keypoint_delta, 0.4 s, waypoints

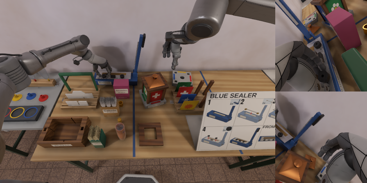R 136 330 444, 0 100 0, -15 0 99, 64, tips 12 11 134, 26 91 135, 7 91 136, -11 43 71. L -222 573 611, 0 100 -1, -99 -1 -12, 30, tips 15 -28 134, 25 -75 136, 7 -73 135, -10 -43 70. Base. Head 2 50. Camera 654, 0 77 64, 100 0 0

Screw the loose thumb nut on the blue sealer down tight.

R500500500501500496500500505t500499500i500500500m500500500r500500499 L499500499506499475493500530t500501500i500500500m500499500r500500501 B500500500
